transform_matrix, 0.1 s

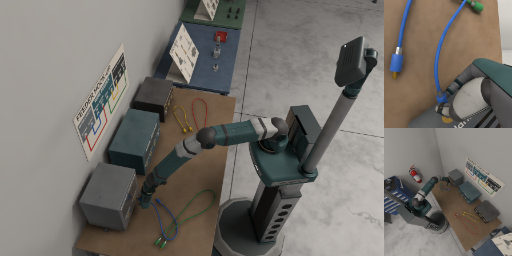R 726 38 911, 33 -57 -75, 19 82 -54, 4, tips 16 34 124, 15 61 126, 6 46 62. Base. Camera 632 884 2438, -13 -65 -75, -99 15 4
matrix: -0.927 0.185 0.326 0.726 -0.036 0.821 -0.569 0.038 -0.373 -0.540 -0.755 0.911; gripper: 0.004; thumb: 0.016 0.034 0.124; index: 0.015 0.061 0.126; middle: 0.006 0.046 0.062
base: 0.000 0.000 0.000

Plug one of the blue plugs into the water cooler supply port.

matrix: -0.927 0.184 0.326 0.726 -0.036 0.823 -0.567 0.038 -0.373 -0.538 -0.756 0.911; gripper: 0.000; thumb: 0.017 0.049 0.119; index: 0.018 0.045 0.121; middle: 0.006 0.045 0.063
